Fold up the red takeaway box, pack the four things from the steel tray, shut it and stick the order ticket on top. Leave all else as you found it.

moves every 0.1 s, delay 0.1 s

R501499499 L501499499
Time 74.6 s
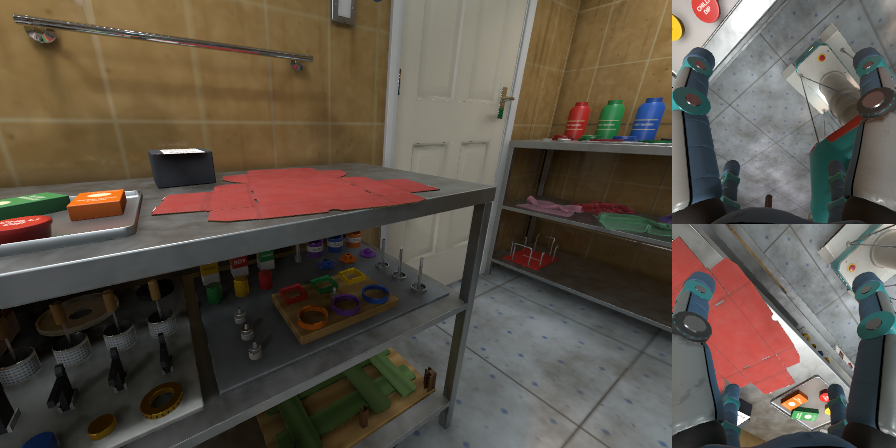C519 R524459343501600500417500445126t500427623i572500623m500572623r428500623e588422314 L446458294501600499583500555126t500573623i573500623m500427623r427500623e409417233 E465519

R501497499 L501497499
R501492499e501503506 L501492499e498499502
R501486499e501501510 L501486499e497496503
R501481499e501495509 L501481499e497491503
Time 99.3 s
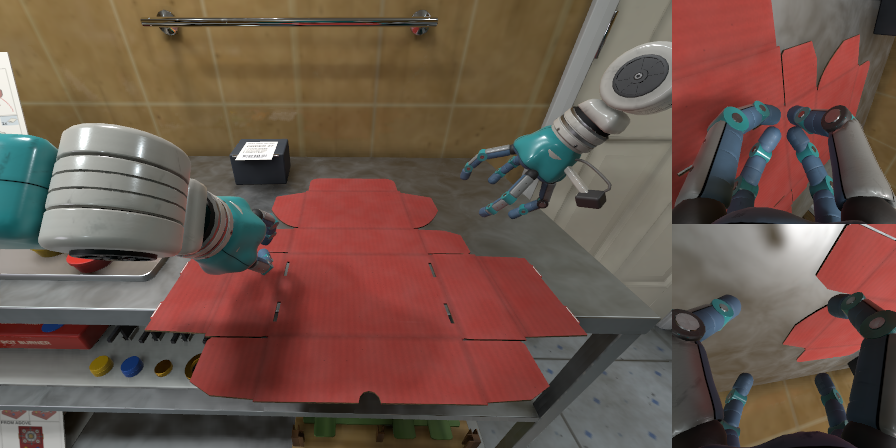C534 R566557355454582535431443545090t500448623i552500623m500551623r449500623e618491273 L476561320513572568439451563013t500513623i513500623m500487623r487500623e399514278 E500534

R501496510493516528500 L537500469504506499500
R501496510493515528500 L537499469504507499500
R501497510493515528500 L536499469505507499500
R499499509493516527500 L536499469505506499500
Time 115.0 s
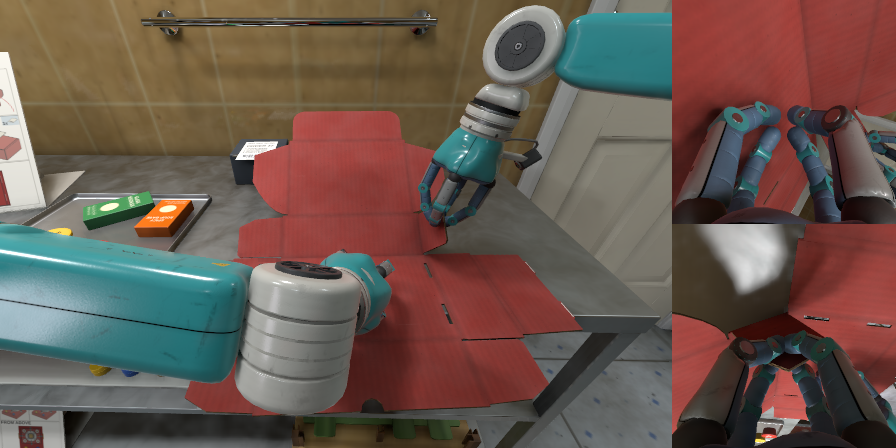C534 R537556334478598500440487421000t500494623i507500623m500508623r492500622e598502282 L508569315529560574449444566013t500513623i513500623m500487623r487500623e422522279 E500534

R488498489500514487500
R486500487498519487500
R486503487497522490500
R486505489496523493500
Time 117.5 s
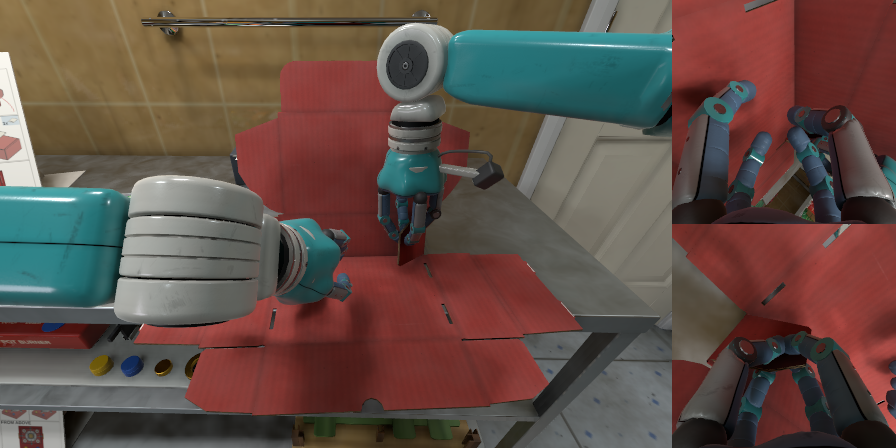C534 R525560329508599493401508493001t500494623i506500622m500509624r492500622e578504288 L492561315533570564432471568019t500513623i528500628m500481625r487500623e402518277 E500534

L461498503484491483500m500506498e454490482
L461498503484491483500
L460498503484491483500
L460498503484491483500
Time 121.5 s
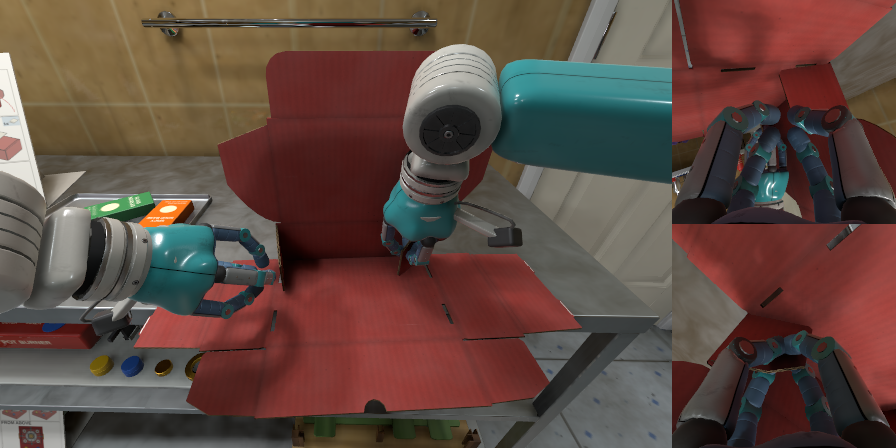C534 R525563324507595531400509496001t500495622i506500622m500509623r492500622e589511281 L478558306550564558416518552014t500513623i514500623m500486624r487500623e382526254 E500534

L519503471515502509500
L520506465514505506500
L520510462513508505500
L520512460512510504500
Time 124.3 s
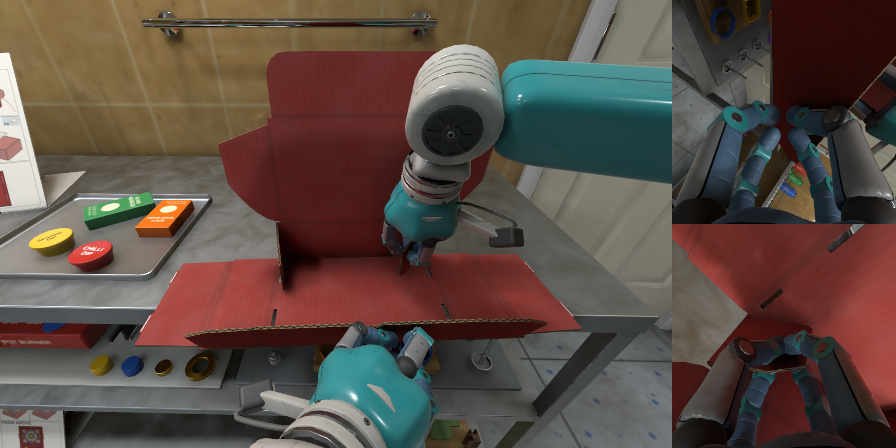C534 R526563324507595531400509496001t500495622i506500622m500509623r492500622e589511281 L514563289543554572436461567010t500509621i514500623m500486624r486500624e420545245 E500534

L500489536488500521500
L501500541486501519500t500506503
L498503528490499512500t500507504
L490494496499495502500t500507504
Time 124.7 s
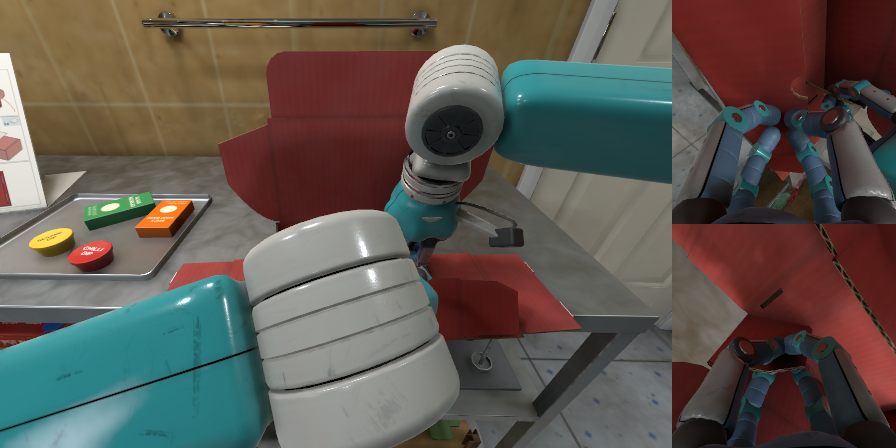C534 R526563324507595531400509495001t500495622i506500622m500509623r492500622e589510281 L514562303526574562446457573011t500511622i513500622m500486624r487500623e431539259 E500534

L480492472505492497500
L470500469506493496500t500505502
L464509474506495497500
L460512475506495498500
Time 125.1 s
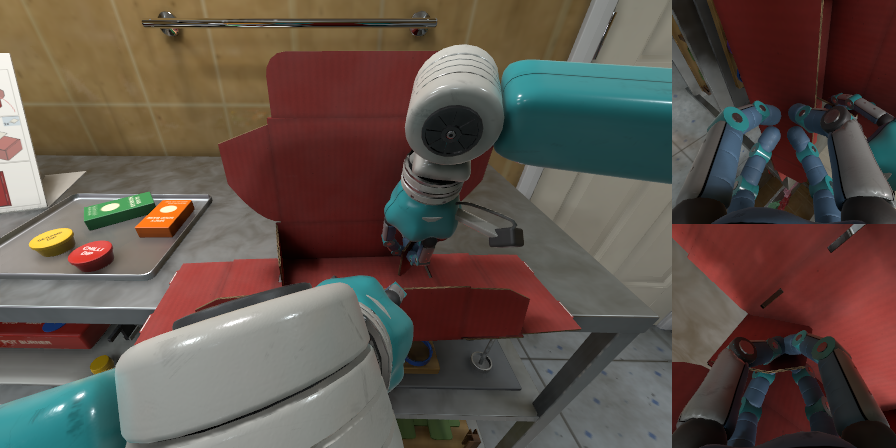C534 R526563324507595531400509496001t500495622i506500622m500509623r492500622e589511281 L502561291523567571437455563016t500515624i513500623m500486624r487500623e420544249 E500534

L460512478506495498500t500501500
L463511486505494498500t500499500
L466511494504494499500t500497499
L468511499504494500500
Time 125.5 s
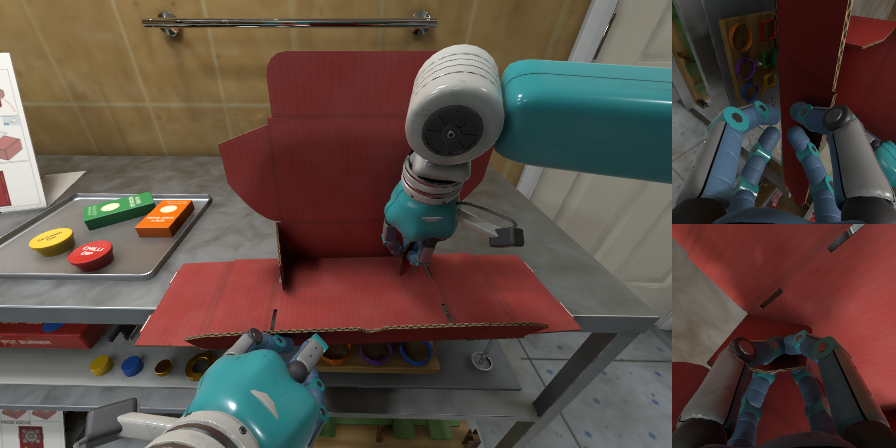C534 R526563324507595531400509496001t500495622i506500622m500509623r492500622e589511281 L486566284518560578431452554016t500515625i513500623m500486624r487500623e404544239 E500534

L468511501504494499500t500498499
L468511500504494499500t500499499
L470510500503494500500
L472509502503495499500
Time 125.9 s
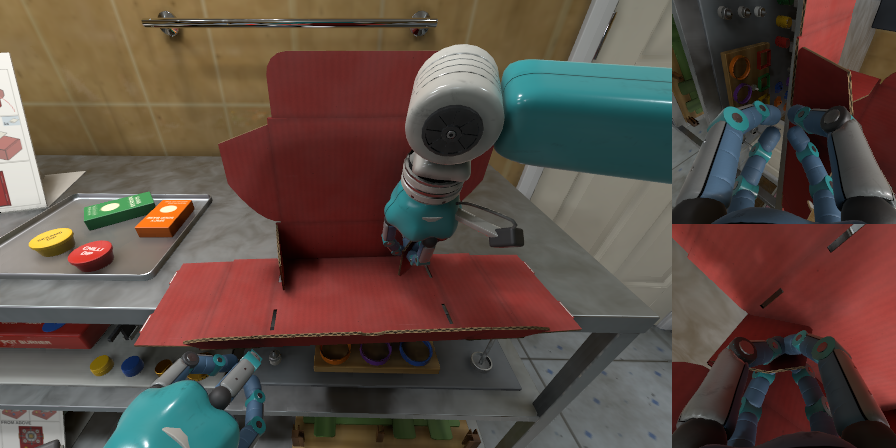C534 R526563324507595531400509496001t500495622i506500622m500509623r492500622e589511281 L472571284512555583426450544014t500513623i513500623m500486624r487500623e393542232 E500534

L477504509500497498500
L487494519495500496500e484488515
L495489525490504492500
L498492524487508488500
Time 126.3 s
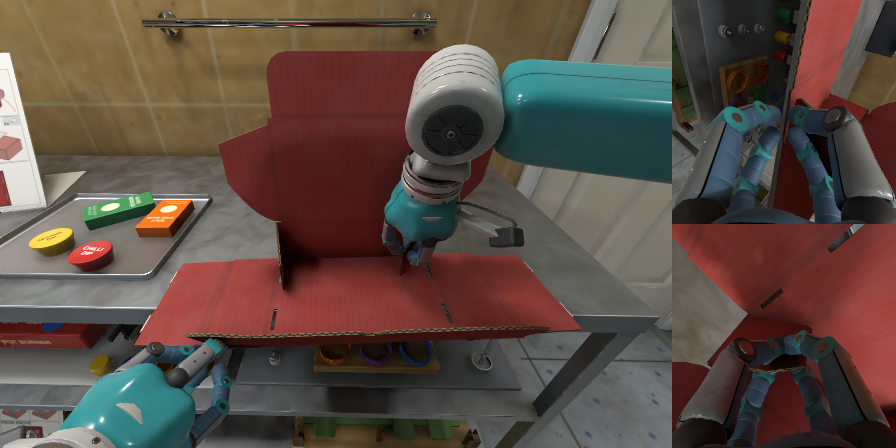C534 R526563324507595531400509496001t500495622i506500622m500509623r492500622e589510281 L465570291516559579423458547014t500513623i513500623m500486624r487500623e385536237 E500534

L498495521485510485500
L499496520484510484500
L501496520483510484500
L505496519482509486500r498500500
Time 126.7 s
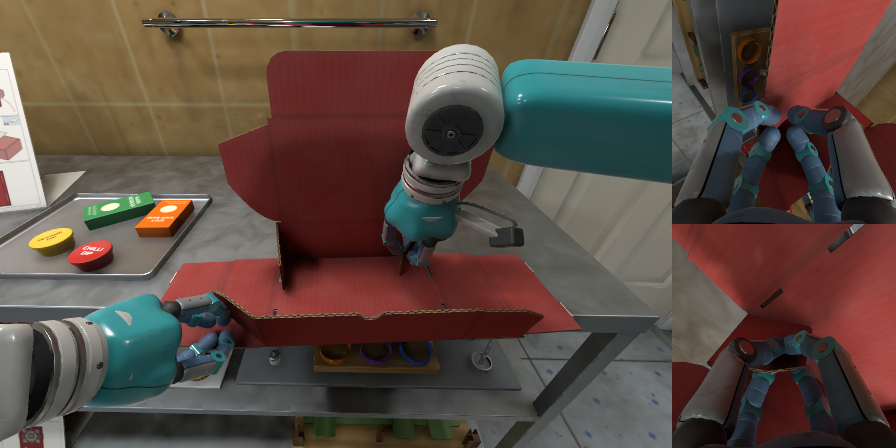C534 R526563324507595531400509496001t500495622i506500622m500509623r492500622e589510281 L465569299541569559425489565014t500513623i513500623m500486624r488500623e375523247 E500534

L508496518481509488500
L510496517479509489500
L511495516478509491500r497500501
L514493514478508493500
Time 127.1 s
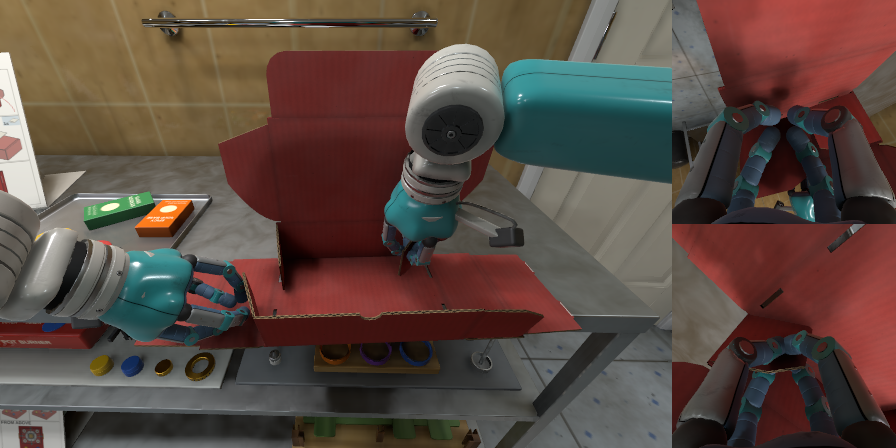C534 R526563324507595531400509496001t500495622i506500622m500509623r492500622e590510281 L470567305559575530435522572014t500513623i513500623m500486624r487500623e373508264 E500534

L519492511478507496500
L525493508478507500500r498500501
L530494503479507504500r500500501
L536499494482506507500r501500500
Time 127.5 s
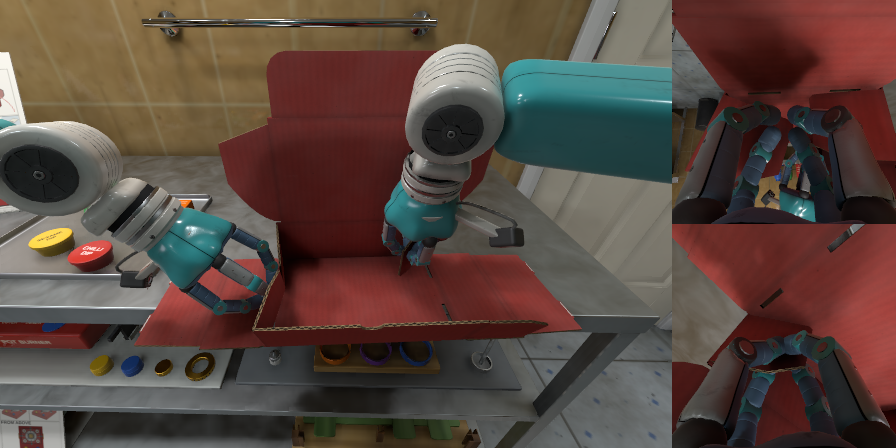C534 R526563324507595531400509496001t500495622i506500622m500509623r492500622e589510281 L480564308560580500442544568013t500513623i513500623m500487623r485500624e385498280 E500534

L529497491487504507500t500507500i507500501m500492500r494500500
L504483498494502504500t500515500i516500500m500481499r486500499
L483472505t500522500i523500500m500470498r478500500
L477473505t500526500i527500500m500461496r473500500
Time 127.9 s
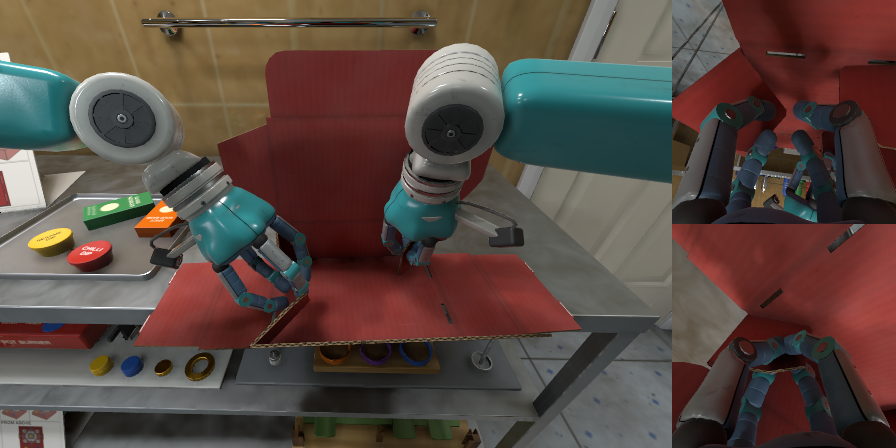C534 R526563324507595531400509496001t500495622i506500622m500509623r492500622e589510281 L483558306554583489441548566040t500527623i525500623m500473622r475500623e390494285 E500534

L479482501500499499500t500527500i529500500m500457494r471500500
L476495496501497498500t500522500i524500500m500474499r476500500
L473505491502496496500m500492501r485500499
L471511488503496495500m500504503
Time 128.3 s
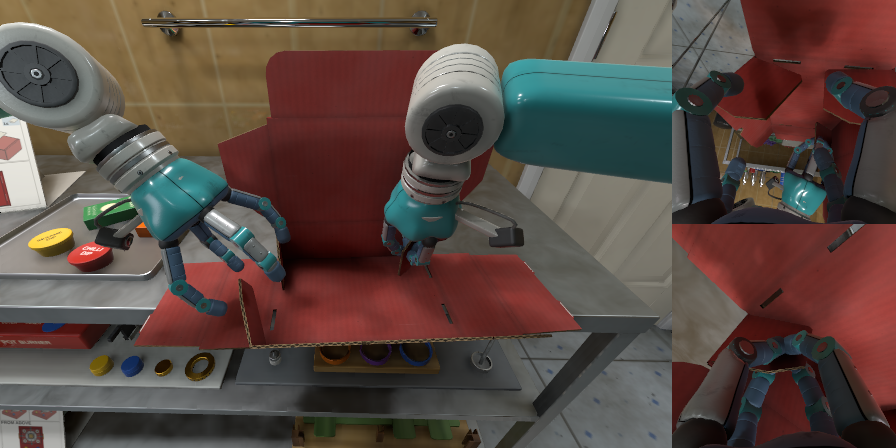C534 R526563324507595531400509496001t500495622i506500622m500509623r492500622e589510281 L472554304558581492441548564105t500555624i554500624m500437620r446500624e379491278 E500534

L469513487503496496500m500506503
L468514487503496496500m500504502
L469514487503496495500
L469513486503496495500e477496469
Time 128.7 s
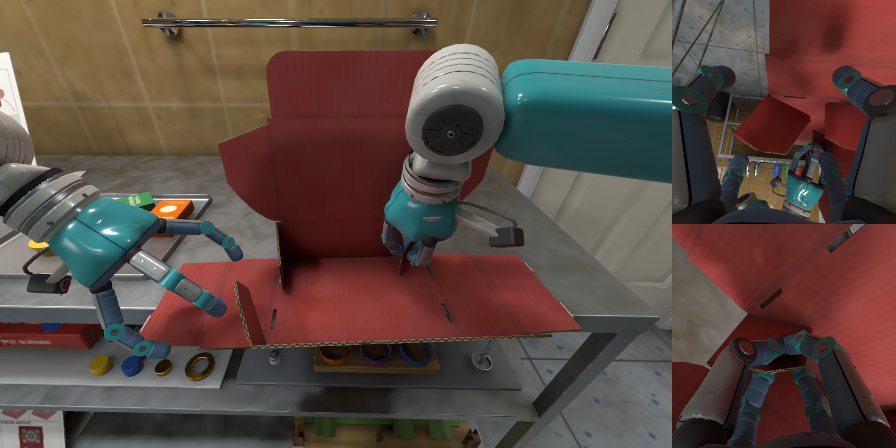C534 R526563324507595531400509496001t500495622i506500622m500509623r492500622e589510281 L459560298564577500440550563101t500557624i557500623m500443623r444500623e367492265 E500534

L469513486503496496500
L469514487503496496500
L469513487503496496500
L467515485502495496500
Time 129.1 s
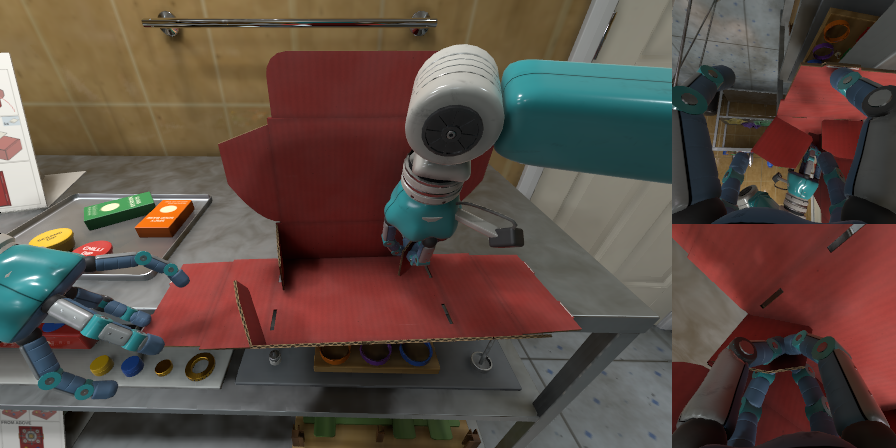C534 R526563324507595531400509496001t500495622i506500622m500509623r492500622e589511281 L445566292568573508439550562099t500555624i557500623m500443623r444500623e358490252 E500534

L468515486502495495500
L469513487503496495500
L474511490503497497500
L486506495
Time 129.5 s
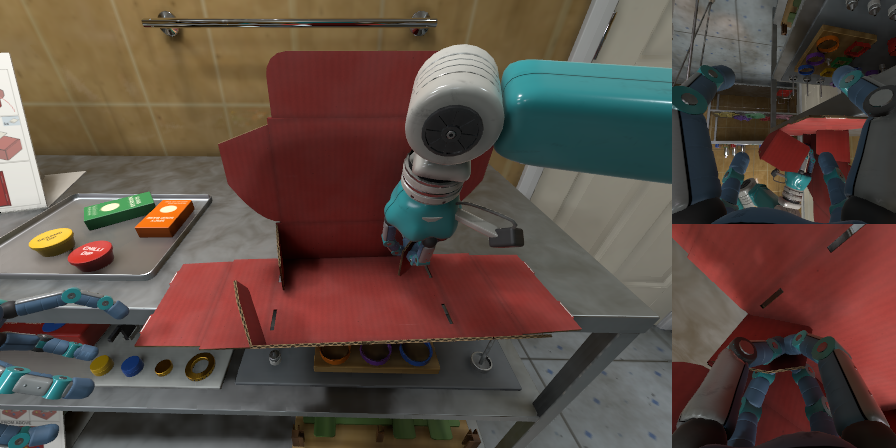C534 R526563324507595531400509496001t500495622i506500622m500509623r492500622e589511281 L432571286572567515439552560100t500557624i557500623m500443623r444500623e353491237 E500534

hold
hold
hold
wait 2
L502500502499500499500
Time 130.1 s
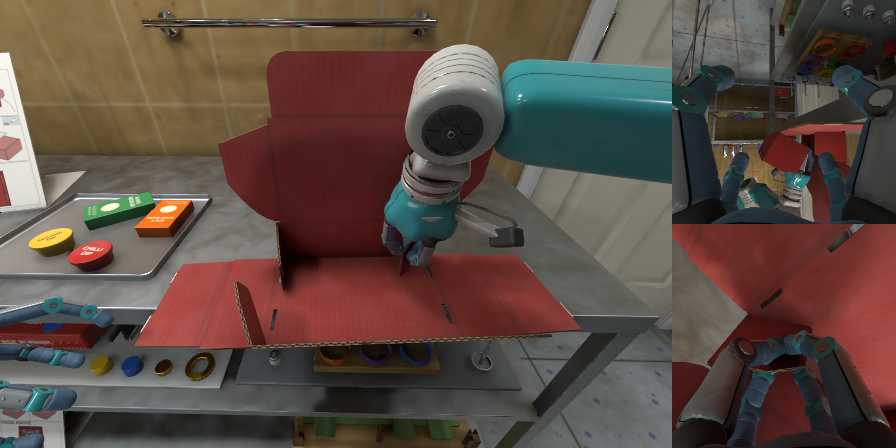C534 R526563324507595531400509496001t500495622i506500622m500509623r492500622e589511281 L431572286572567515439552560100t500557624i557500623m500443623r444500623e353492236 E500534

hold
L501500502500500500500
hold
L500500501
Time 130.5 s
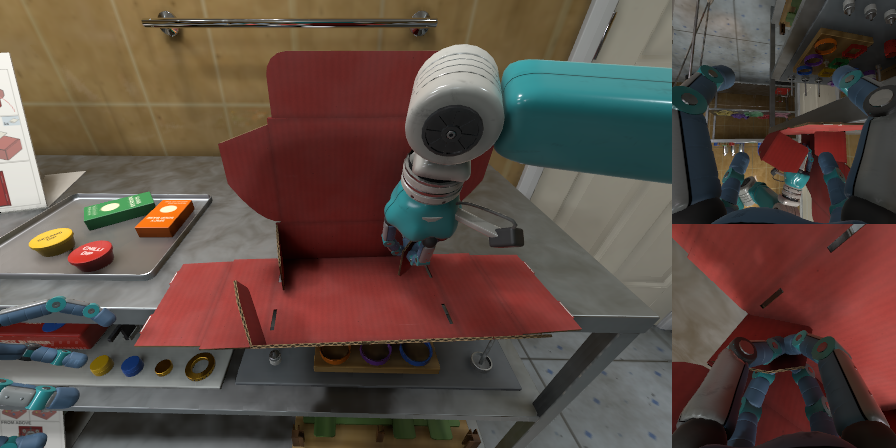C534 R526563324507595531400509496001t500495622i506500622m500509623r492500622e589511281 L431572286573567515439552560100t500557624i557500623m500443623r444500623e353492236 E500534

L500508501
L501528502500500498500
R503518497 L503540502500501497500e513538497
L506533502e512530500
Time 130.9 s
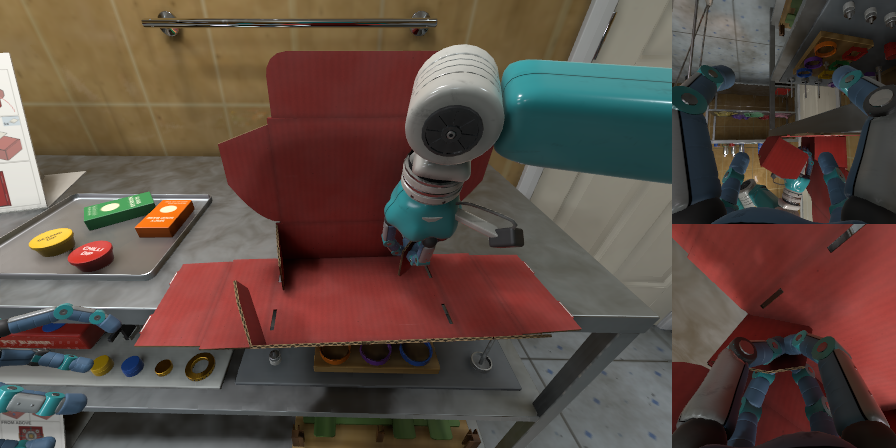C534 R526563324507595531400509496000t500495622i506500622m500509623r492500622e590511281 L432580286574565515440554560100t500557624i557500623m500443623r444500623e356502235 E500534

R503519497 L512519503500500499500e510519505
L523508504e508510513
L526495506
L517477504
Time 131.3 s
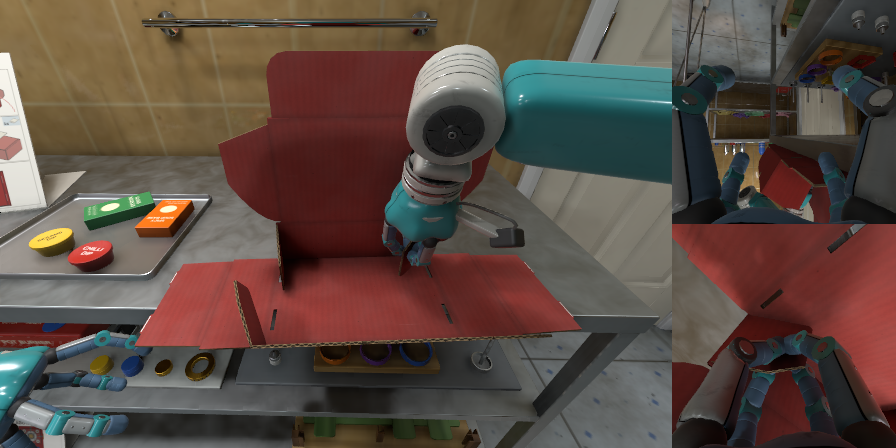C534 R526563324507595531400509495000t500495622i506500622m500509623r492500622e590511281 L439587287575564515442555560100t500557624i557500623m500443623r444500623e360507240 E500534

L508465502
L508463502501500500500
L512465503503500500500e495471515
L516469504505501501500r499500500e498471520
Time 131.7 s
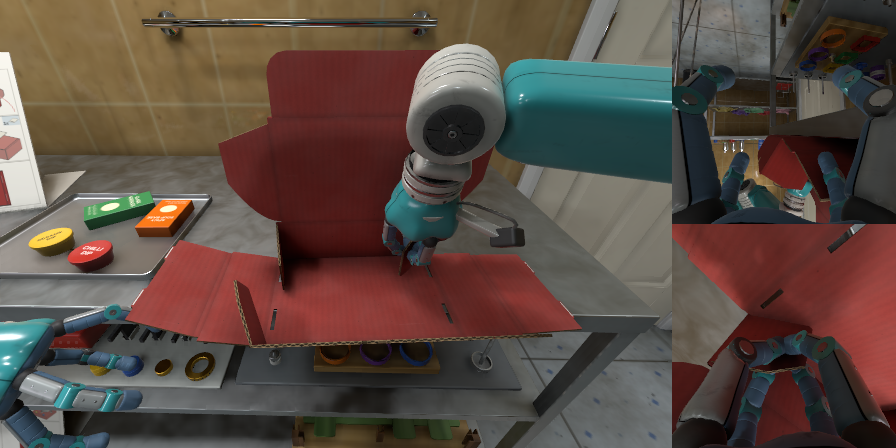C534 R526563324507595531400509495000t500495622i506500622m500509623r492500622e590510281 L444573288575564516441553561100t500557624i557500623m500443623r444500623e357495245 E500534

L517474505507501502500e501478519
L516482504509501502500
L514488503509501501500
L513491504509501501500
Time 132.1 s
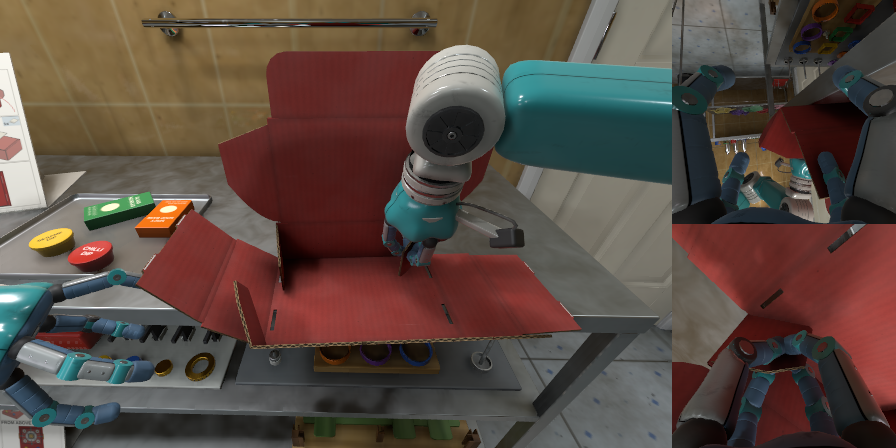C534 R526563324507595531400509495000t500495622i506500622m500509623r492500622e590511281 L450564290574564523441544568100t500557624i557500623m500443623r444500623e357491249 E500534

L512492505510501502500
L515493506513500504500r498500500
L519494508518499506500
L521496510523497507500
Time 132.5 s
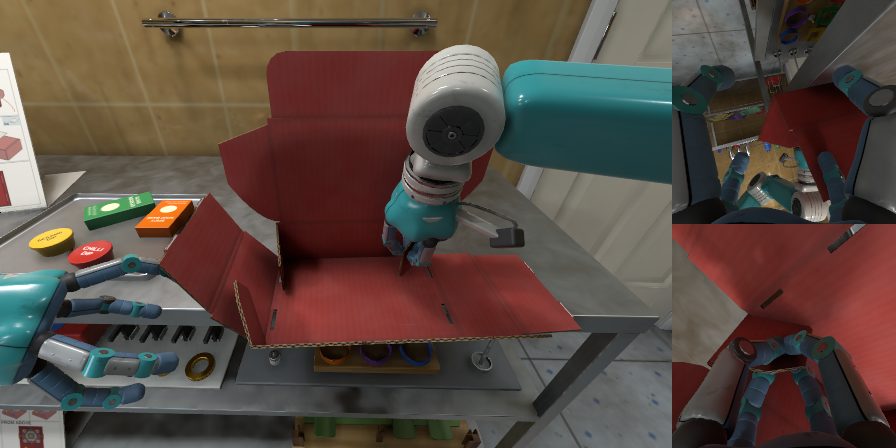C534 R526563324507595531400509495000t500495622i506500622m500509623r492500622e590511281 L456561292571562534440529574100t500557624i557500623m500443623r444500623e359505241 E500534

L522497512525495508500
L523498507524494509500
L524500499523492509500
L522501497518491509500
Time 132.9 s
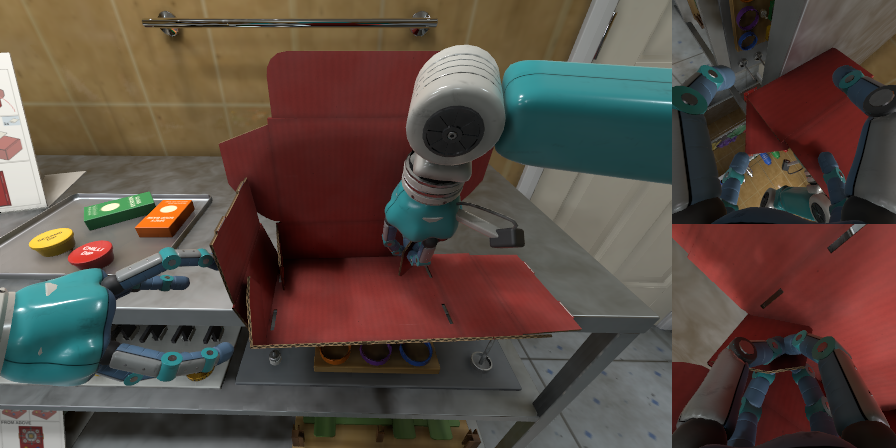C534 R526563324507595531400509495000t500495622i506500622m500509623r492500622e590511281 L466559295561552559433495574100t500557624i557500623m500443623r443500623e373529226 E500534

L518501504510492507500
L515501513502495505500
L514502521495497505500
L514501522488498507500
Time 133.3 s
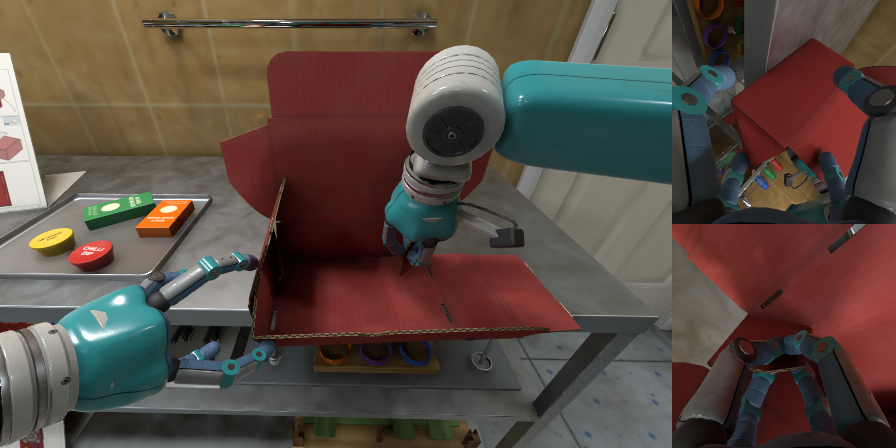C534 R526563324507595531400509495000t500495622i507500622m500509623r492500622e590511281 L472559298550549571426480565101t500557624i557500623m500442623r443500623e385538226 E500534

L514500517481498511500
L513500512477498514500m500502501
L512501508476499515500r502500501
L511502505477499515500r504500501e530491553
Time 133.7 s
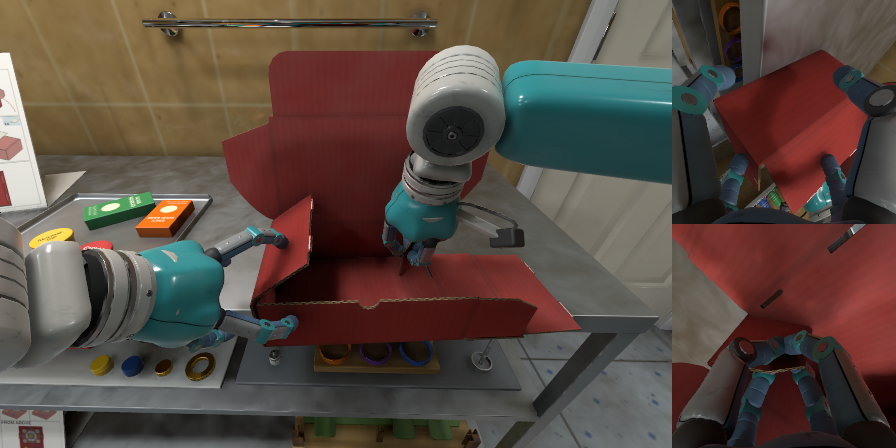C534 R526563324507595531400509495000t500495622i507500622m500509623r492500622e590511281 L477559303538573557427486566102t500557624i557500623m500442623r440500622e395537247 E500534

L509504505477498516500m500503500
L508506505477498517500m500503500r506500501
Rt500526479i466500468 L506509504478499517500m500504500r507500501
L503512503481499516500
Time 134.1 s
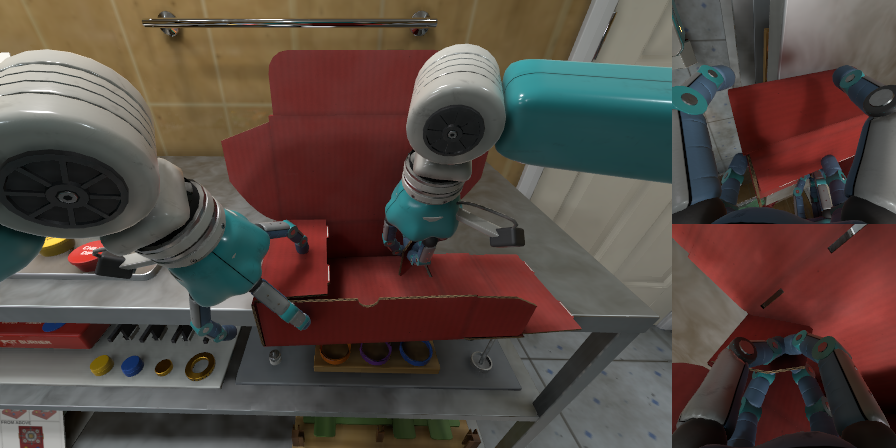C534 R526563324507595531400509495000t500495622i507500622m500509623r492500622e590510281 L480560304517594531427491568101t500557624i557500623m500442623r441500623e409533264 E500534

L499515502484499514500r506500502
L495516500487499511500e510490515
L491514497489499508500e498488514
L490510496491500505500m500503501r506500501e494490510
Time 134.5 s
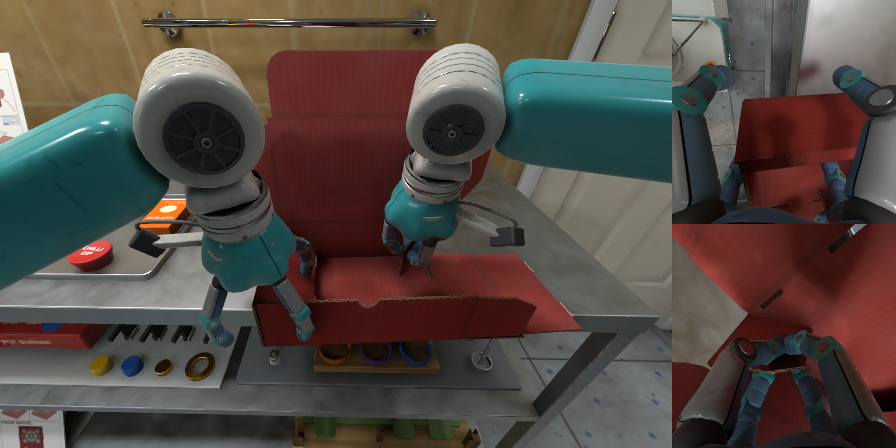C534 R526563324507595531400509495000t500495622i507500622m500509623r492500622e590511281 L479566303500599511427493568099t500557624i557500623m500444623r442500623e413529271 E500534

L494506498495500503500m500500501r507500501e496495504
L498502500m500498500
hold
Lr507500500
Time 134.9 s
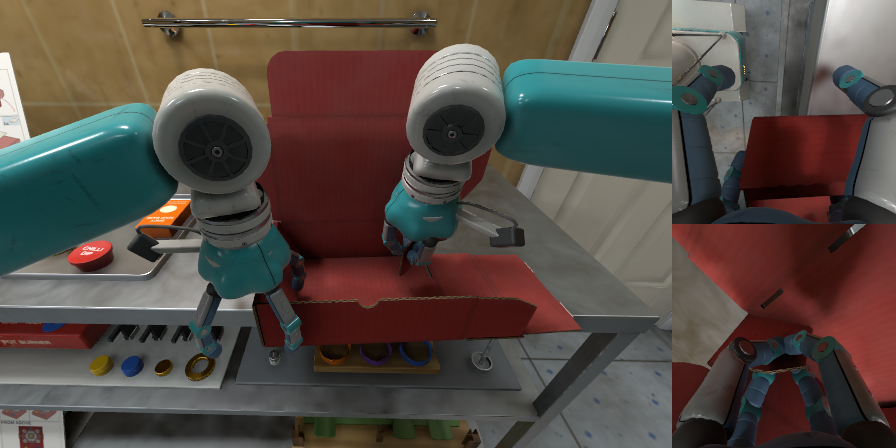C534 R526563324507595531400509495000t500495622i507500622m500509623r492500622e590510281 L476568302497600506427494569099t500557624i557500623m500444624r442500624e413528272 E500534

L499502499498500500500t500498500i498500500m500502500r503500500
L498504494497500498500t500490500i485500500m500515500r514500500e493500498
L498505493497500497500t500481499i473500498m500527498r526500499e490499498
L500503496498500498500t500473496i461500493m500539492r541500494e494497501
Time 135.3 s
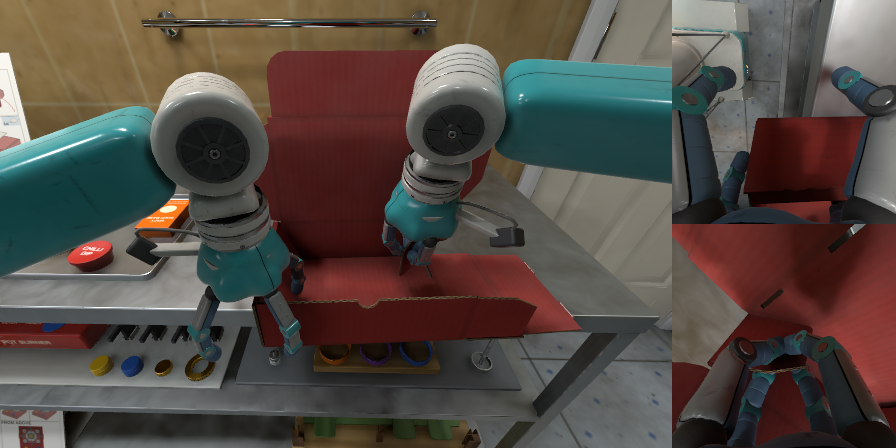C534 R526563324507595531400509495000t500495622i507500622m500509623r492500622e590510281 L476569300499600503428497569087t500551624i550500624m500451624r445500623e410528272 E500534

L502501499t500482498i474500495m500526495r531500496e498496503
L502500501t500512501i515500501m500484501r491500500
L501500503t500513502i522500504m500478503r483500502
L502500503t500512501i521500503m500475502r479500501
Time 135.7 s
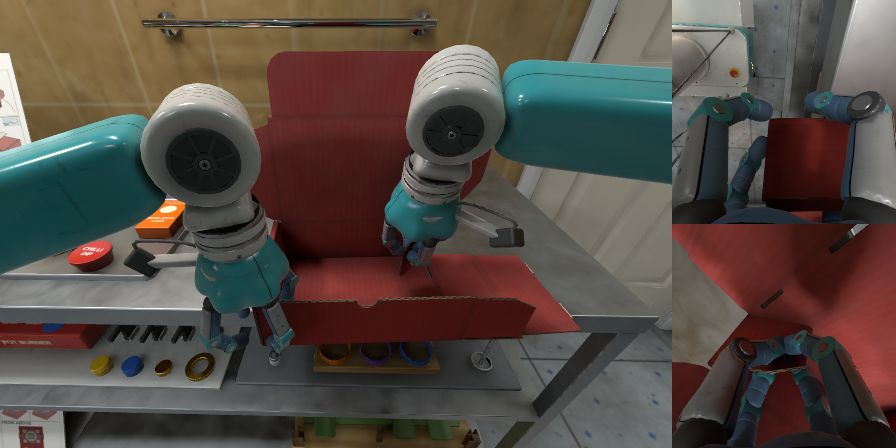C534 R526563324507595531400509495000t500495622i507500622m500509623r492500622e590511281 L477570299500600502428498569059t500540623i531500622m500467622r465500623e410527272 E500534

L503500501t500499499i505500500m500494500r491500499
L503500501t500498500i501500500m500502500
L503500501t500495500i496500500r498500500
L503500502i497500500m500505500r500500501
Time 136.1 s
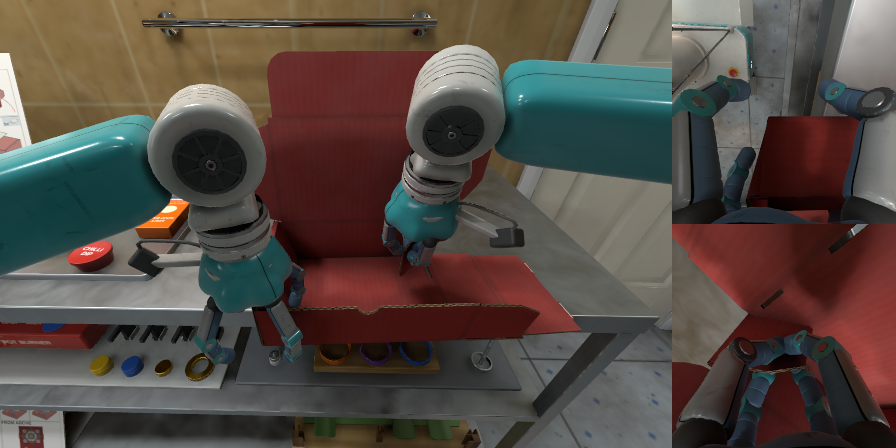C534 R526563324507595531400509495000t500495622i507500622m500509623r492500622e590511281 L478570299500600502427498569075t500543623i543500623m500455623r451500623e411527273 E500534

L502500503t500495500i495500500m500505500
L502500503i496500500m500505500
L503500502t500495500i495500500m500505500r500500499
L503500501t500496500i495500500m500505500r499500500
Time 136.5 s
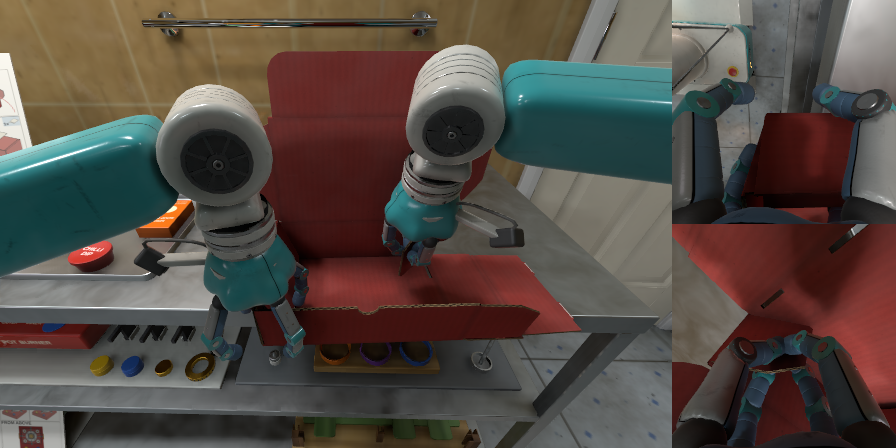C534 R526563324507595531400509495000t500495622i507500622m500509623r492500622e590511281 L479570299500600502427499569065t500538623i538500623m500460623r451500624e412527273 E500534

L502500500t500495500i495500500m500505500
L502501499t500496500i495500500m500505500
L502501499t500495500i494500500m500506500
L503500499t500496500m500506500
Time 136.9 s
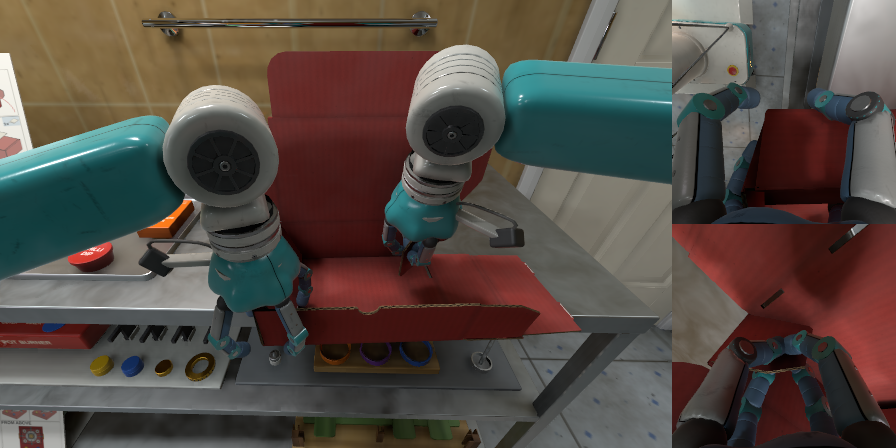C534 R526563324507595531400509495000t500495622i507500622m500509623r492500622e590511281 L480570299500600502427498569054t500532623i533500623m500465623r449500623e413527273 E500534

L503500499t500495500i494500500m500506500r499500500
L503500499t500496500m500506500
Lt500495500i494500500m500506500
L499500499t500496500m500506500
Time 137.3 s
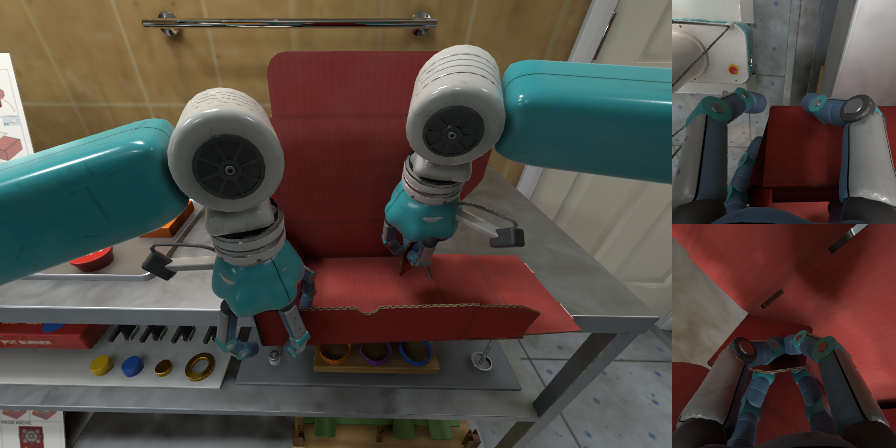C534 R526563324507595531400509495000t500495622i507500622m500509623r492500622e590511281 L481570298500600502427498569042t500527623i527500623m500472623r448500623e414527273 E500534

L498500499t500490496i486500494m500514494r516500499
L498500499t500481490i473500485m500527485r535500493
R504518497497498501500 L498500499t500474484i466500475m500535475r547500484
R505516498495492500500 L499499500t500478486i474500481m500529479r534500488
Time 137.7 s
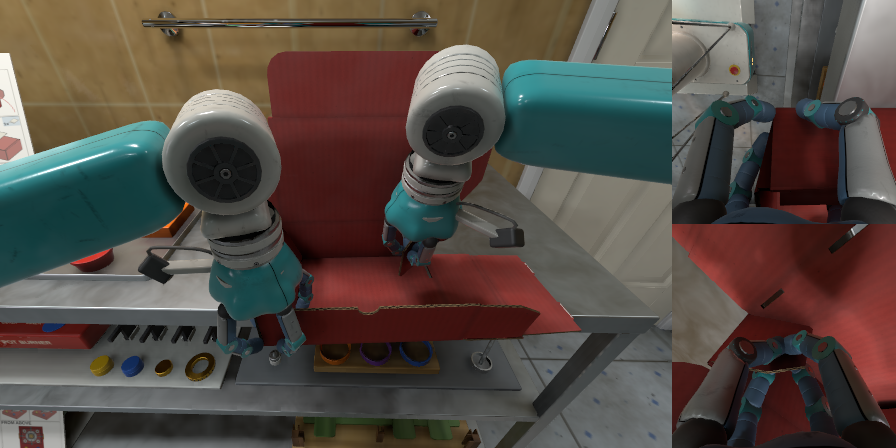C534 R526563324507595531400509495000t500495622i507500622m500509623r492500622e590510281 L480571297500600502428498569021t500519620i513500618m500485619r467500621e412528272 E500534

R505514499494488500500 L501497501t500476486i478500486m501524485r516500494
R505511500494487500500 Lt500476486i480500487r502501502
R505510501495487500500 L503497502i480500487m500521487r499502503
R504509500495486500500 L502497502499500499500t501477485i478500484m500523484r504503500
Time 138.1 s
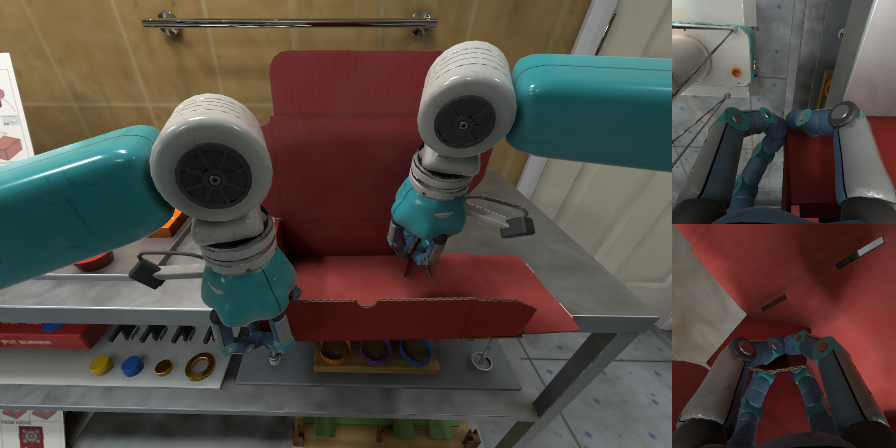C534 R528563324504596526403509479000t500495622i506500622m500509623r492500622e592508282 L479571296499600502427498569003t500511618i505500615m500494616r485500616e412528271 E500534

R505509499495486500500 Lt501477484i477500482m500524482r507504497
R505508500494486500500 L502498503499500500500t501477484i476500481m500525481r510505495
R506507499495483500500 Lt502476483i475500480m500526479r511506494
R508507497497478500500 L501498501500500498500t502476482r511507494
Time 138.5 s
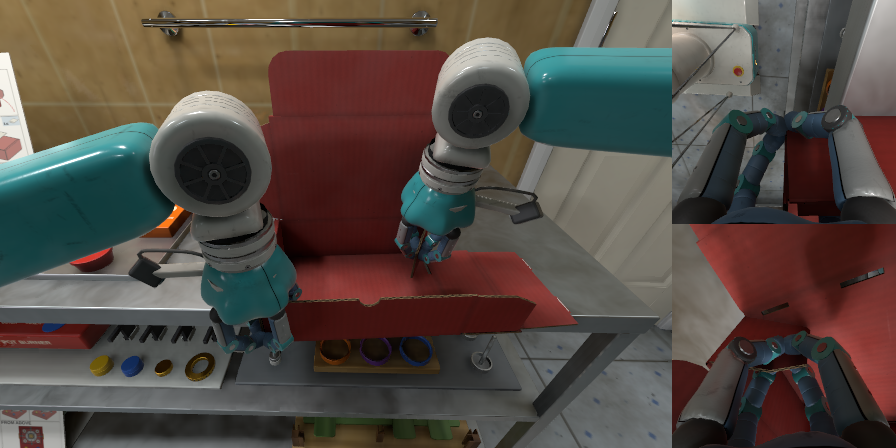C534 R529563324500598521409509459001t500494622i506500622m500508623r492500622e595505282 L479570296500600500427500569001t500509620i504500617m500494618r484500618e412528272 E500534

R510507495498475500500 L500498500501500496500t502476482i475500479r511508494
R511506496498473500500 L500498500503500495500t502476481r511508494
R509506497498477500500 L499497501504500495500t503476481r511509494
R504506497498488500500 Lt503476480r510509493
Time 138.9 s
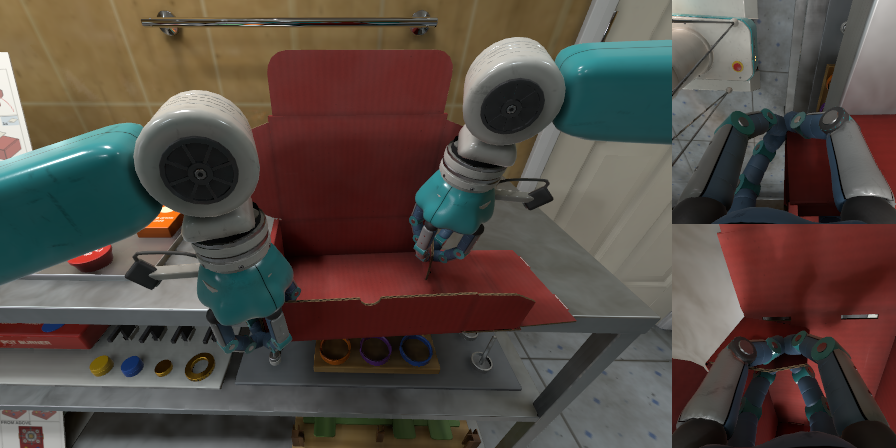C534 R534563323494598519429509430001t500494622i506500622m500508623r493500622e602502280 L479570295505600502428502569000t500508620i504500618m500494618r484500618e408528270 E500534

Lt503476480r510510494
Lt503477481r510510494
Lt503477481r509510495
R499506498t500516490i478500485m500477484r521500486 Lt503477481r509511495
R499505498t500502499i498500499m500497499r502500499 L501499500t503476480r508511495
R499504499t500499500i501500500m500501500r499500500 Lt503474479i474500478m500528477r509512495
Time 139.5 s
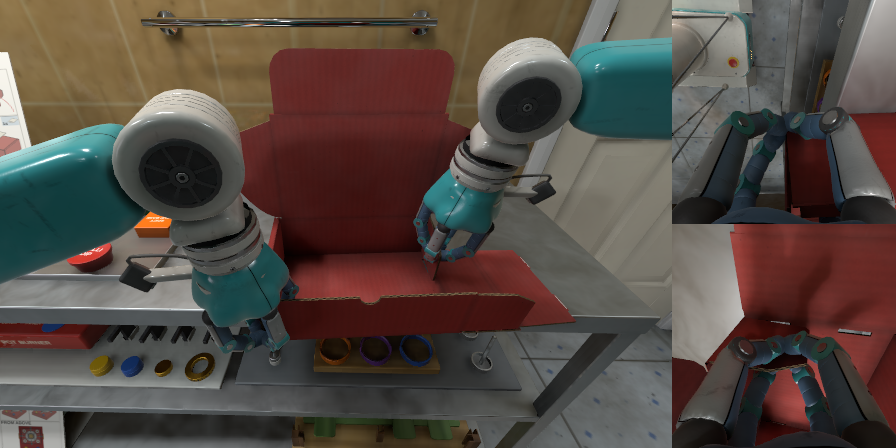C534 R534563323493598519433509426002t500493623i507500622m500509624r492500622e602501280 L479570296507600504428502569000t500508620i504500618m500494618r483500618e408529269 E500534

R500503500t500498500i503500500m500502500r498500500 L501500500501500501500t504475480r509512495
Rt500497499i503500499m500503499r497500499 Lt504476481r508513495
R500501500t500493500i507500500m500507499r493500500 Lt504477481i473500477m500528476r508513495
R500500500t500488500i512500500m500511499r488500501 Lt504475479i473500476r509513495
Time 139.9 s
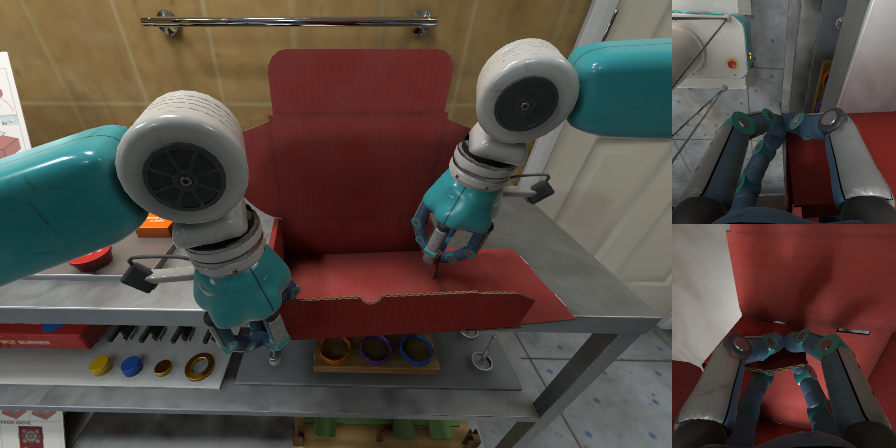C534 R534563323492598517433508426010t500489623i511500622m500513623r488500622e602501280 L479570296506600504428501569000t500507620i504500618m500494619r483500618e408528269 E500534

R501498500t500488500i509500501m500510499r490500501 L500500500501499501500t504474478m500529475r508514495
R500488500t500504500i497500501m500496500r502500501 Lt500479485r520506488
R500470500t500504501i497500501m500496501r503500501 L500500499i472500476r520506488
R496459499500500501500t500505500i495500500m500496500 Lt500483489i477500483m500524482r514506493
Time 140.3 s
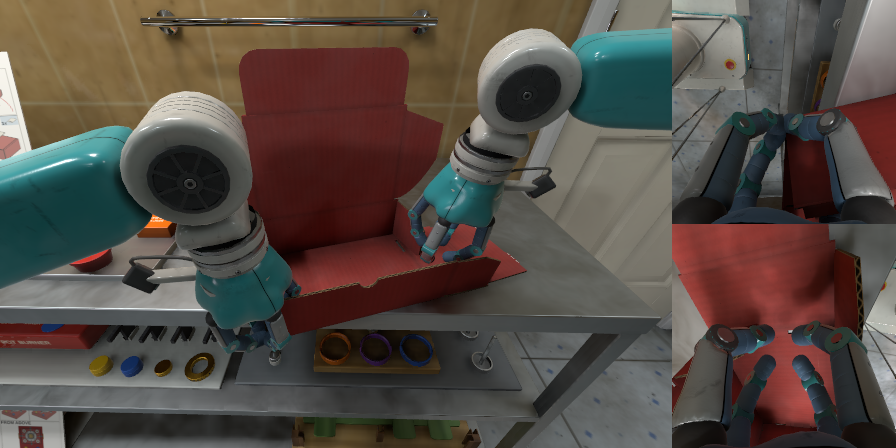C534 R534557323492598517433508426018t500485623i515500624m500517623r483500623e603498281 L479570296505600505428500569000t500506620i504500619m500495619r483500618e409528269 E500534

R490460498500499502500t500506500i494500500m500494500r505500500 Lr512506494
R480470498500499506500i494500500r506500500 Lt500484489i478500484m500523483r511506494
R467484498499498514500t500505500i494500500m500495500 Lt500486491i481500487m500520486r508507496
R459495497499496520500t500506500i494500500m500494500r506500500 Lt500487492i482500488m500519488r506507497
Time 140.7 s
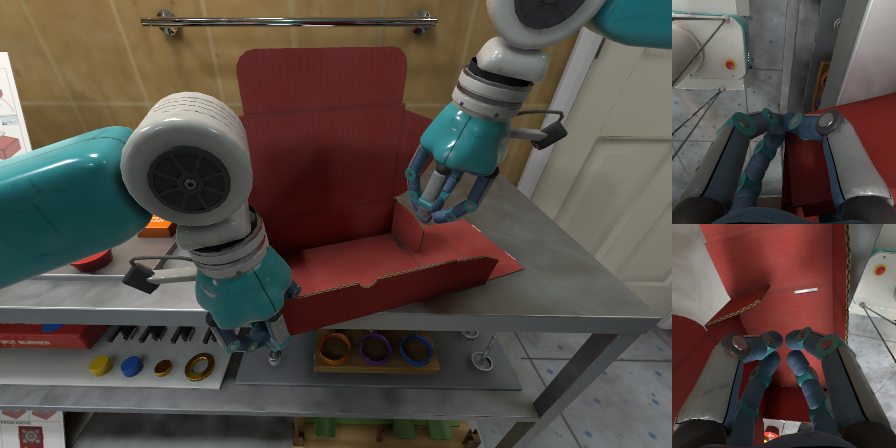C534 R525545323481597517434500425008t500490623i510500624m500512624r488500624e601495284 L479570296505600505428500569000t500506621i504500619m500494620r483500618e409528269 E500534

R456499497500496522500t500505500i494500500m500494500r506500500 Li483500489m500518488r505506497
R454499497500497523500t500506499i494500499m500494499r506500499 Lt500488493i484500490m500517489r505506498
R453499496499496524500t500505499m500494499r507500499 Lm500517489r504506498
R454499497499496524500t500506497i491500495m500492496r507500496 Lt500489494i485500491m500516490r504506499
